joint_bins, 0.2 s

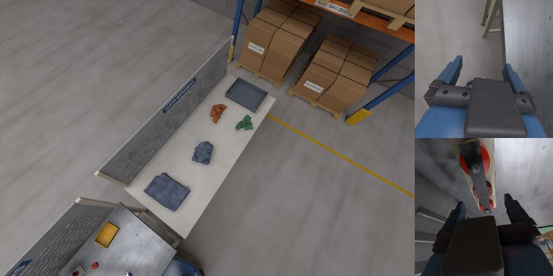R joints 13 52 48 17 -86 130, 758 -302 74, 29 23 -93, -61 79 0, 90. L joints 28 8 137 0 -115 5, 444 407 149, 45 24 -86, 53 -85 4, 94. Torso joints 651. Base. Camera -351 -623 1799, -8 -42 -91, -99 13 3

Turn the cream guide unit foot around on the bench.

128 128 127 128 128 128 244 128 128 128 128 128 128 255 128 128 128 128
